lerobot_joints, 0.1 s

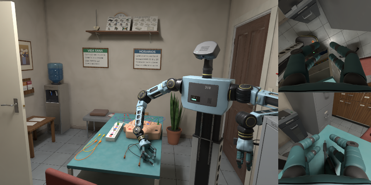R joints 13 66 -64 91 -16 31 141, 384 -207 43, 36 80 -47, 91 -42 -1, 24, tips 18 -20 131, 19 20 131, -19 20 131, -19 -20 132. L joints 69 79 -82 127 -104 87 48, 369 318 207, -1 10 -99, 100 1 -1, 24, tips 19 20 131, 19 -20 131, -19 -20 131, -19 20 131. Torso joints 828. Base. Camera 1286 400 693, -77 -61 -19, -63 78 2
{"right_j1.pos": 13.2, "right_j2.pos": 66.0, "right_j3.pos": -64.0, "right_j4.pos": 91.4, "right_j5.pos": -15.7, "right_j6.pos": 30.8, "right_j7.pos": 141.2, "right_grip.pos": 21, "right_thumb_x.pos": 18.3, "right_thumb_y.pos": -20.2, "right_thumb_z.pos": 131.4, "right_index_x.pos": 18.6, "right_index_y.pos": 20.0, "right_index_z.pos": 131.3, "right_middle_x.pos": -18.6, "right_middle_y.pos": 19.8, "right_middle_z.pos": 131.2, "right_ring_x.pos": -18.6, "right_ring_y.pos": -19.7, "right_ring_z.pos": 131.5, "left_j1.pos": 69.1, "left_j2.pos": 79.2, "left_j3.pos": -81.8, "left_j4.pos": 126.6, "left_j5.pos": -104.2, "left_j6.pos": 87.0, "left_j7.pos": 48.4, "left_grip.pos": 21, "left_thumb_x.pos": 18.7, "left_thumb_y.pos": 20.0, "left_thumb_z.pos": 131.2, "left_index_x.pos": 18.6, "left_index_y.pos": -19.7, "left_index_z.pos": 131.0, "left_middle_x.pos": -18.6, "left_middle_y.pos": -19.6, "left_middle_z.pos": 131.5, "left_ring_x.pos": -18.6, "left_ring_y.pos": 20.2, "left_ring_z.pos": 131.3, "t1.pos": 828.4, "forward.pos": 0.0, "left.pos": 0.0, "turn_left.pos": 0.0}

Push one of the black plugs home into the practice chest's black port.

{"right_j1.pos": 10.6, "right_j2.pos": 61.6, "right_j3.pos": -61.6, "right_j4.pos": 85.4, "right_j5.pos": -13.1, "right_j6.pos": 34.7, "right_j7.pos": 135.9, "right_grip.pos": 21, "right_thumb_x.pos": 18.3, "right_thumb_y.pos": -20.2, "right_thumb_z.pos": 131.3, "right_index_x.pos": 18.6, "right_index_y.pos": 20.0, "right_index_z.pos": 131.2, "right_middle_x.pos": -18.6, "right_middle_y.pos": 19.8, "right_middle_z.pos": 131.3, "right_ring_x.pos": -18.6, "right_ring_y.pos": -19.6, "right_ring_z.pos": 131.5, "left_j1.pos": 69.1, "left_j2.pos": 79.2, "left_j3.pos": -81.8, "left_j4.pos": 126.6, "left_j5.pos": -104.3, "left_j6.pos": 87.0, "left_j7.pos": 48.5, "left_grip.pos": 21, "left_thumb_x.pos": 18.7, "left_thumb_y.pos": 20.0, "left_thumb_z.pos": 131.2, "left_index_x.pos": 18.6, "left_index_y.pos": -19.8, "left_index_z.pos": 130.9, "left_middle_x.pos": -18.6, "left_middle_y.pos": -19.6, "left_middle_z.pos": 131.5, "left_ring_x.pos": -18.6, "left_ring_y.pos": 20.1, "left_ring_z.pos": 131.3, "t1.pos": 828.5, "forward.pos": -0.1, "left.pos": -0.1, "turn_left.pos": 0.0}
